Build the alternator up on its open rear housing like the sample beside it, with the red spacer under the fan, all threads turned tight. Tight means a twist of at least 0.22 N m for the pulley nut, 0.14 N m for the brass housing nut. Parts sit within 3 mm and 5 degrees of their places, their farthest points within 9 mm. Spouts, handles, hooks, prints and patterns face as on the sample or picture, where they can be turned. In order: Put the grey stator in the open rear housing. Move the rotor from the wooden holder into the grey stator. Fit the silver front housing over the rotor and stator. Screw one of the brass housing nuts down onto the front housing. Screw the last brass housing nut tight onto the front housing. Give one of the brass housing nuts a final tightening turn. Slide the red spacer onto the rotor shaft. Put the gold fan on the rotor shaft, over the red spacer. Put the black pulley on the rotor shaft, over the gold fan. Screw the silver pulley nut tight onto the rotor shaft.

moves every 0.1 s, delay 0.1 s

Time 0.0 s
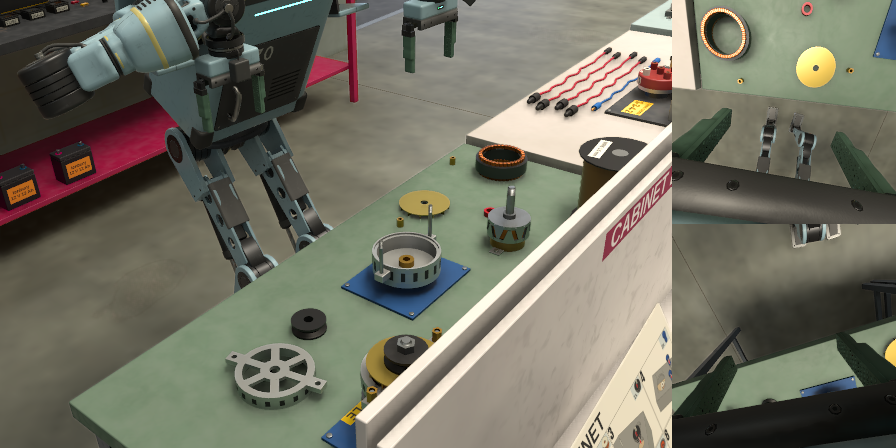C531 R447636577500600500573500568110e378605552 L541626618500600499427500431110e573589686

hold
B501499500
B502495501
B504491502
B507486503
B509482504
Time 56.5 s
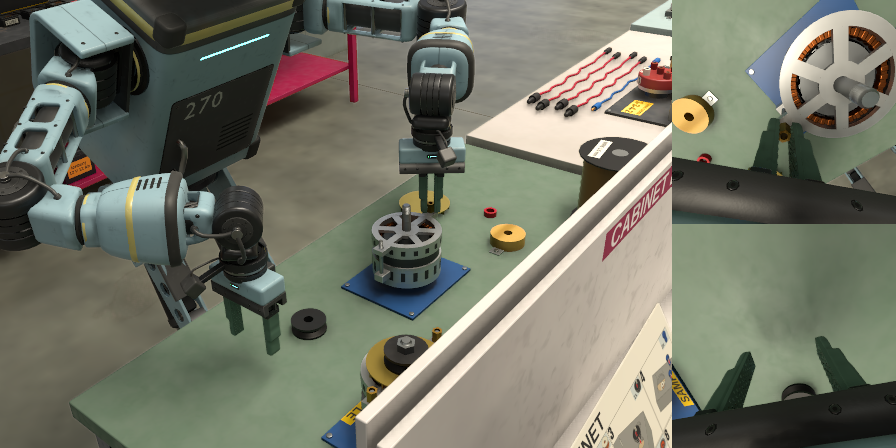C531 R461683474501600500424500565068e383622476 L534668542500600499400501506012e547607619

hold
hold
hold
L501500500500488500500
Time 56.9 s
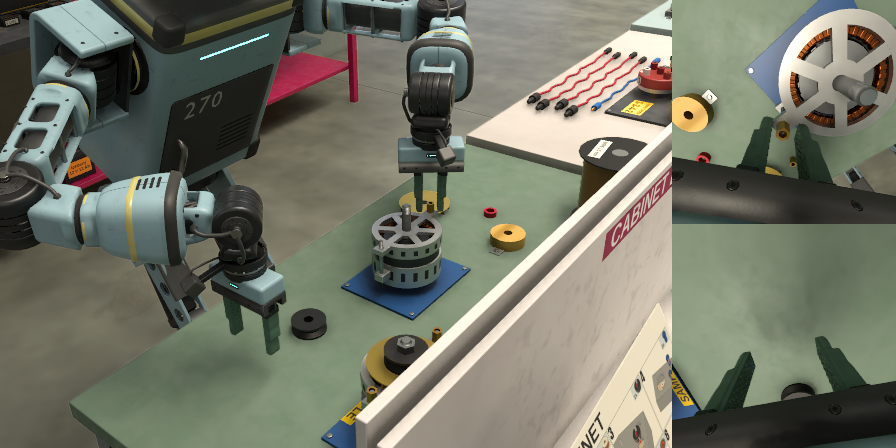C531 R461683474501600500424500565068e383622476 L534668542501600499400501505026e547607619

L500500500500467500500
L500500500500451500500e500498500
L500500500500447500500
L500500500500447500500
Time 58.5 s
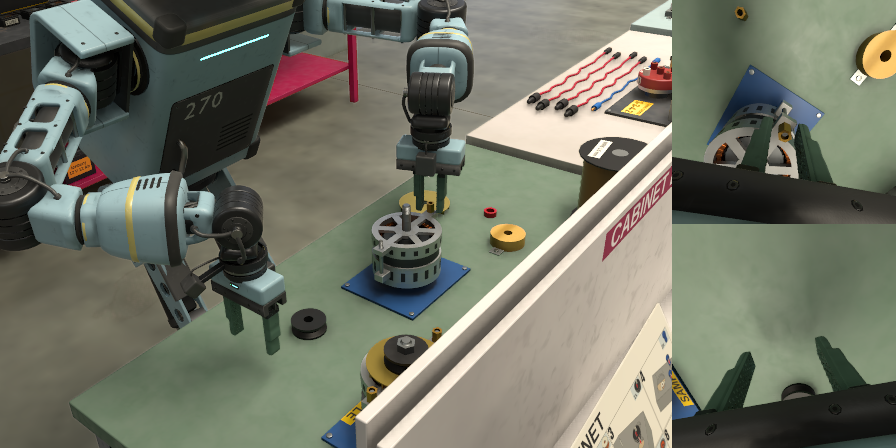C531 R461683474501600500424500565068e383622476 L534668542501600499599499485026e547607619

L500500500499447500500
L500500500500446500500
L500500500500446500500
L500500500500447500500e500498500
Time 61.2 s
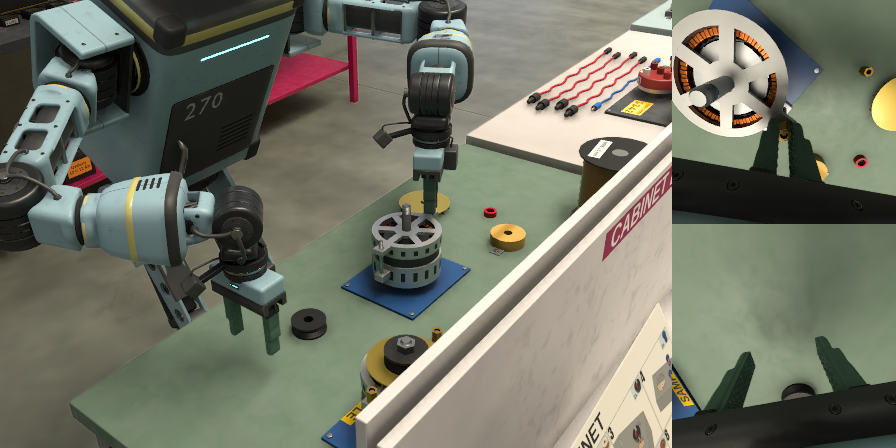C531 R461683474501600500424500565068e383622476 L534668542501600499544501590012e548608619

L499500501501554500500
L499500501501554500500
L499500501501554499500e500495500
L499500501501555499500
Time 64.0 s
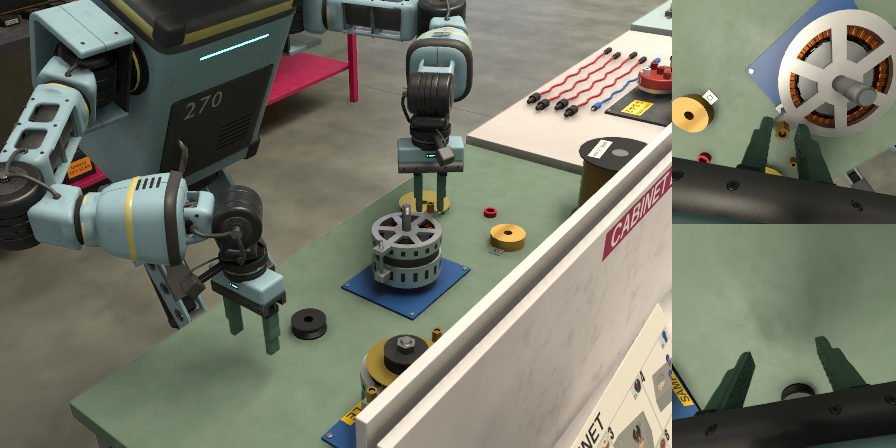C531 R461683474501600500424500565068e383622476 L534668542501600499400501506026e548606619

L500500500500478500500
L500500500500458500500
L500500500500448500500e500498499
L500501500500446500500
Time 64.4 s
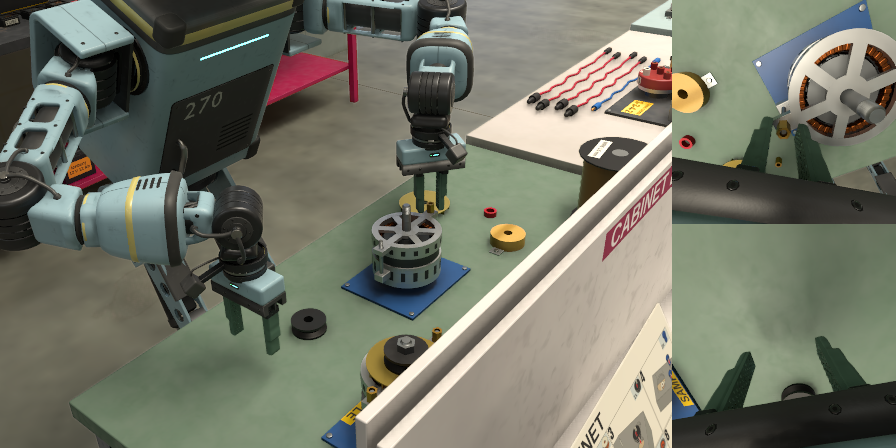C531 R461683474501600500424500565068e383622476 L534668542501600499407501464026e548606619

L500500500499447500500
L500500500499447500500
L500500500500446501500
L500500500500446501500
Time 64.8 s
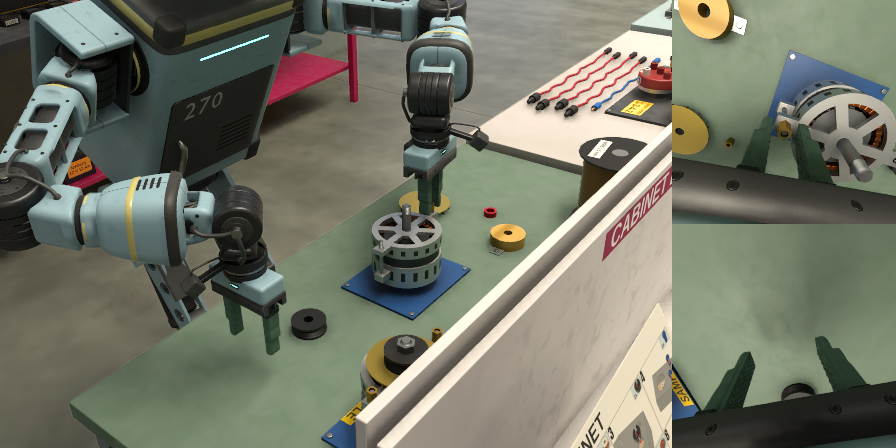C531 R461683474501600500424500565068e383622476 L534668542501600499461499408026e548607619

L500500499500447500500e500498501
L500500500500447500500
L500500500499446500500
L500500500499446500500
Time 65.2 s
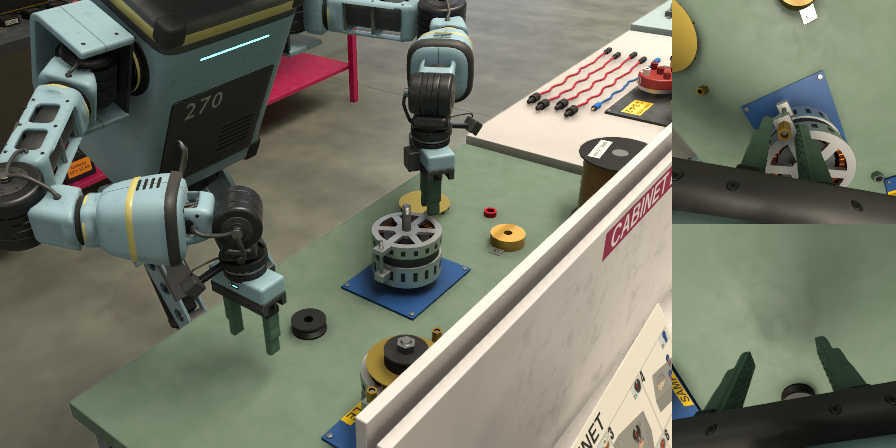C531 R461683474501600500424500565068e383622476 L534668542501600499540499408026e548607619

L500500500500446500500
L500500500500447500500
L500500500500447500500e500498500
L500500500500446500500
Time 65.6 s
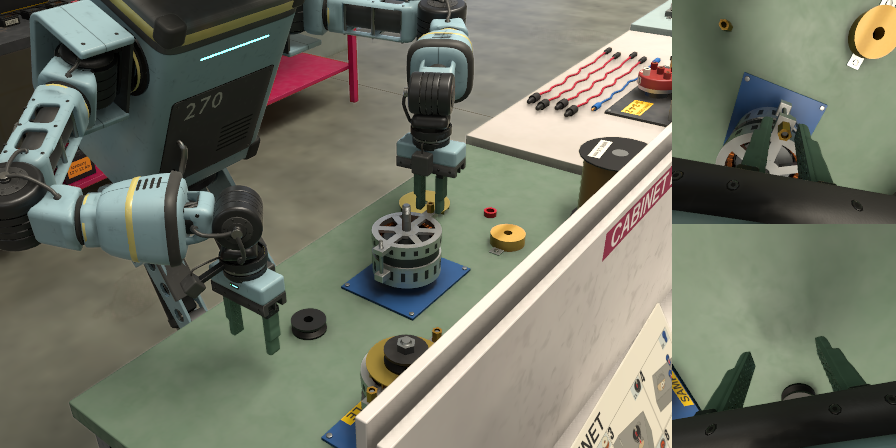C531 R461683474501600500424500565068e383622476 L534668542501600499594499465026e548607619

L500500500500446500500
L500500500500447500500
L500500500499447500500
L500500500499447500500
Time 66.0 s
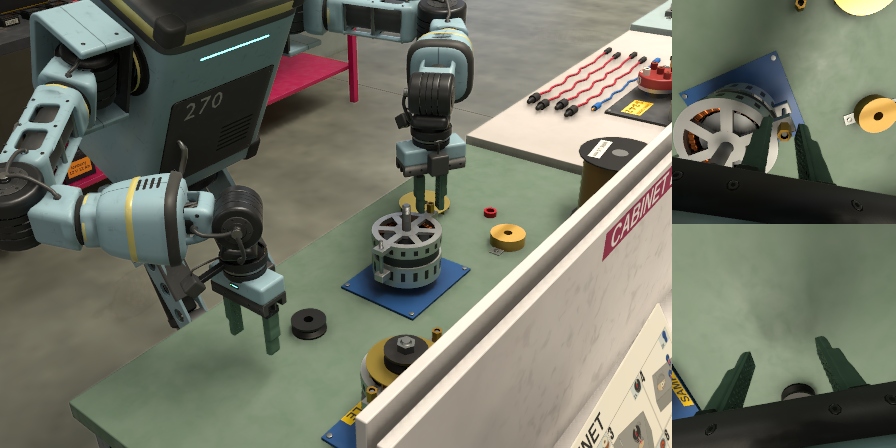C531 R461683474501600500424500565068e383622476 L534668542501600499590500543026e548608619

L500500500500446500500e500498500
L500500500500446500500
L500500500500447500500
L500500500500447500500
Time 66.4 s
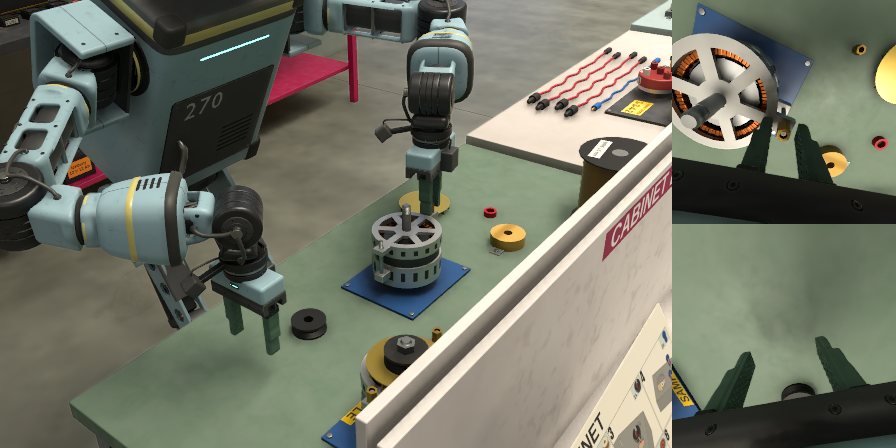C531 R461683474501600500424500565068e383622476 L534668542501600499531501595026e548608619

L500500500500446500500
L500500500500450500500
L500500500500469500500
L500500500500489500500
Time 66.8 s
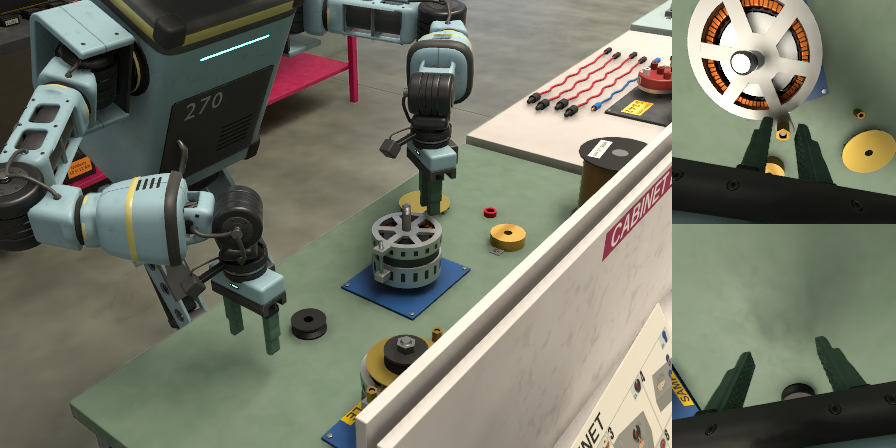C531 R461683474501600500424500565068e383622476 L534668542501600499459501591026e547609619

hold
hold
L500500500500500500474
hold
hold
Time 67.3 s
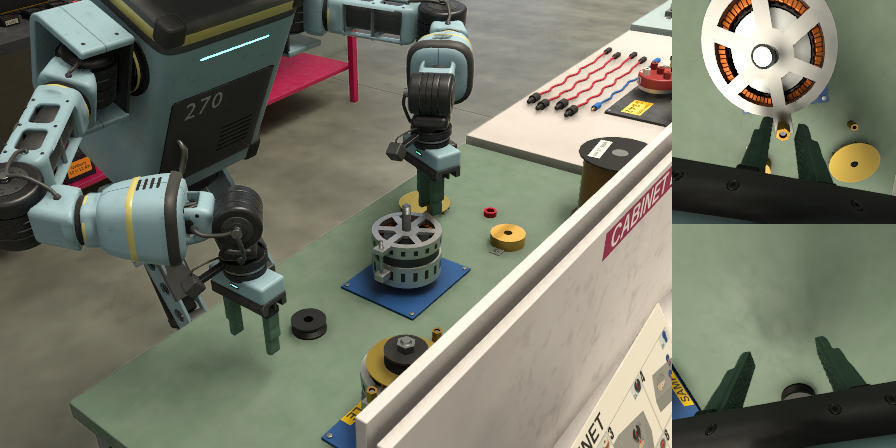C531 R461683474501600500424500565068e383622476 L534668542501600499455501589018e547609619

hold
L500500501500504500500
L500500501500523500500
L500500501500543500500e500496500
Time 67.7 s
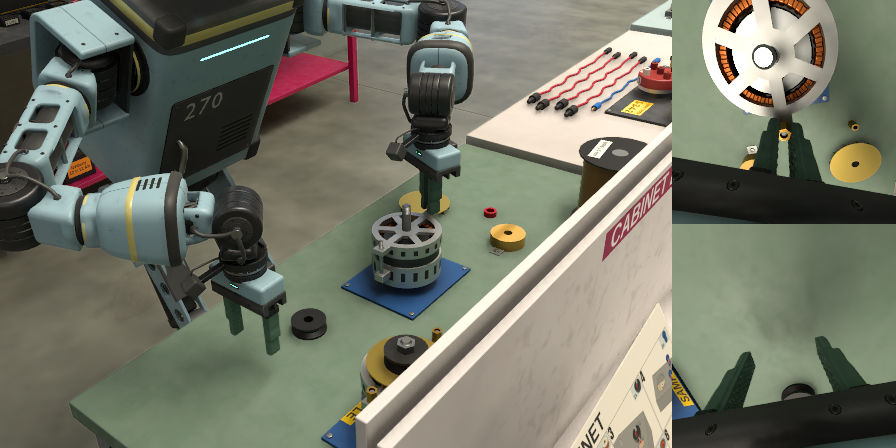C531 R461683474501600500424500565068e383622476 L534668542501600499461501592012e547609619

L499500501500552500500
L499500501500554500500
L500500501501555500500
L500500501501555500500
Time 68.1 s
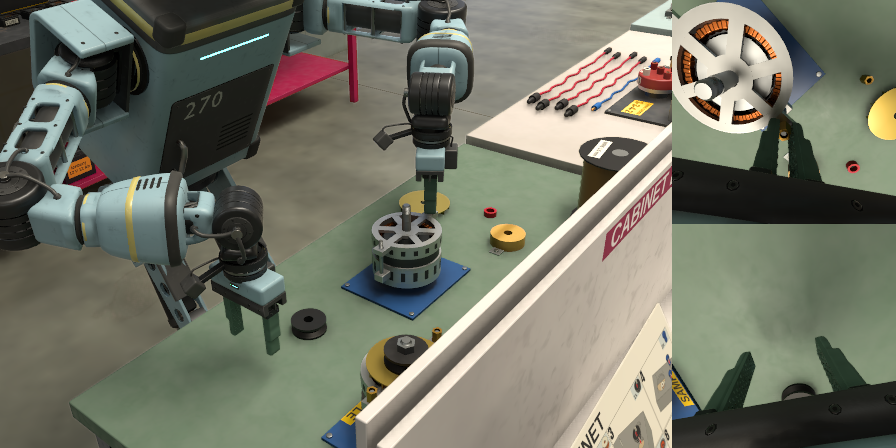C531 R461684474501600500424500565068e383622476 L534668542501600499535501594012e547608619

L500500500501555500500
L499500500501554500500
L499500500501554500500
L499500501501554499500
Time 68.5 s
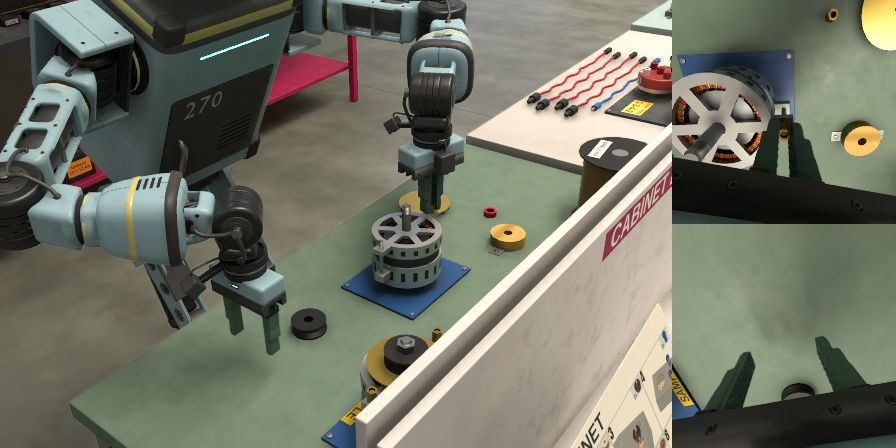C531 R461683474501600500424500565068e383622476 L534668542501600499593500538012e547608619

L499500501500554499500
L499499500501554500500
L499499500501555500500e500495499
L499499500500555500500
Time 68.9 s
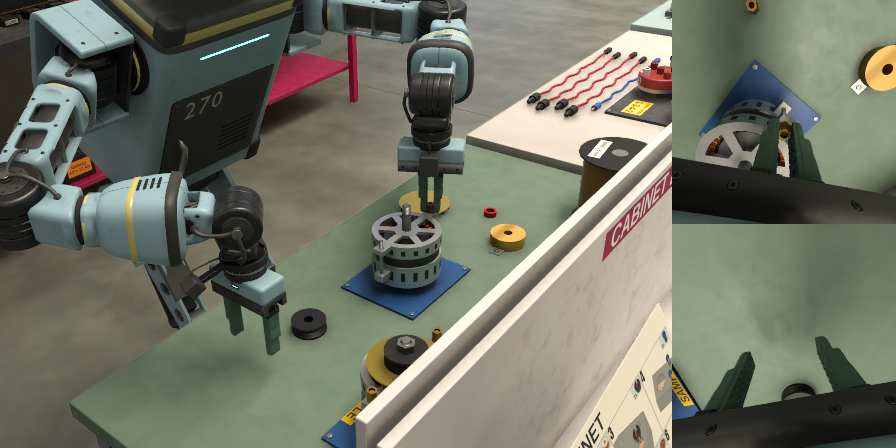C531 R461683474501600500424500565068e383622476 L534668542501600499591499459012e547607619

L499499500500554499500
L499499500500554499500
L499499500500554499500
L499499500500554499500
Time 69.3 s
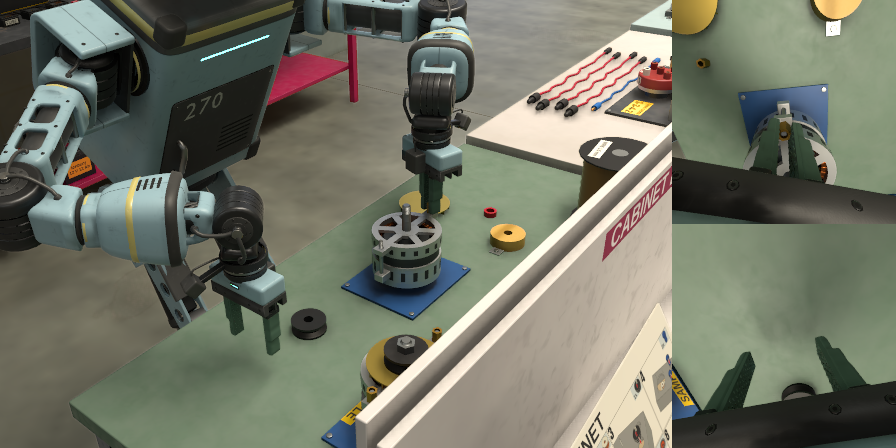C531 R461683474501600500424500565068e383622476 L534668542501600499532499405012e548607619

L499499500500554499500
L499499500500554499500
L499499500500554499500
L499499501500554499500
